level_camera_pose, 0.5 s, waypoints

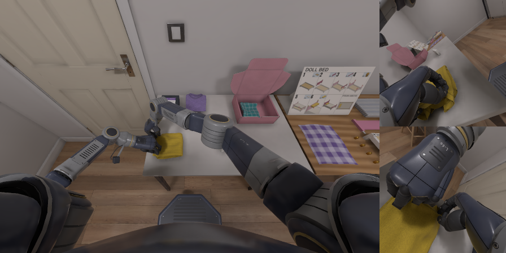R -187 666 389, 28 96 2, -96 28 -6, 0, tips 16 42 123, 23 58 125, 7 56 124, -10 43 56, -22 42 51. L -180 666 279, 28 96 1, -96 28 -6, 0, tips 16 -45 122, 24 -52 124, 6 -53 124, -10 -43 56, -22 -42 51. Base. Head 0 56. Camera 1486, 0 83 56, 100 0 0
R453666347528596502404528494000t500500500i500500500m500500500r500500500l500500500 L455666320528596501404528494000t500500500i500500500m500500500r500500500l500500500 B500500500 E500500

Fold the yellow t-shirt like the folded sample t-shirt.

R454669347531595502405531494000t501515494i498489496m499492496l501499500 L455669319530595502405530494000t501486494i498508496m500507496r499500501l500501501
